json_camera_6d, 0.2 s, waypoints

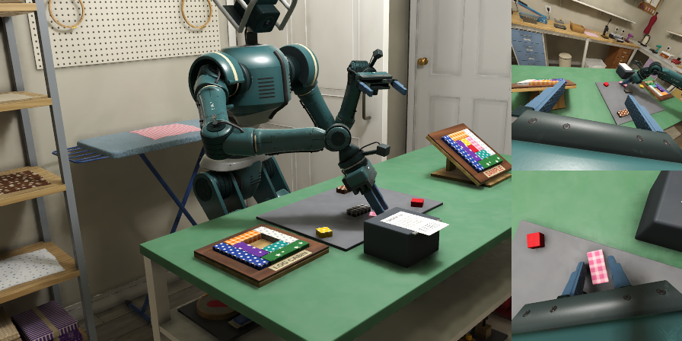R 309 95 1250, 52 85 8, -32 28 -90, 40. L 419 -252 1632, 26 51 -82, -96 8 -26, 110. Base. Camera 481, -5 -96 -27
{"right": {"position": [0.309, 0.095, 1.250], "rotation": [0.788, -0.449, -0.421, -0.324, 0.280, -0.904], "gripper": 0.040}, "left": {"position": [0.419, -0.252, 1.632], "rotation": [0.067, -0.858, -0.509, -0.963, 0.078, -0.259], "gripper": 0.110}, "base": [0.000, 0.000, 0.000]}

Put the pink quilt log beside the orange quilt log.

{"right": {"position": [0.308, 0.096, 1.251], "rotation": [0.788, -0.451, -0.419, -0.327, 0.271, -0.905], "gripper": 0.000}, "left": {"position": [0.419, -0.252, 1.632], "rotation": [0.067, -0.858, -0.509, -0.963, 0.079, -0.259], "gripper": 0.110}, "base": [0.000, 0.000, 0.000]}
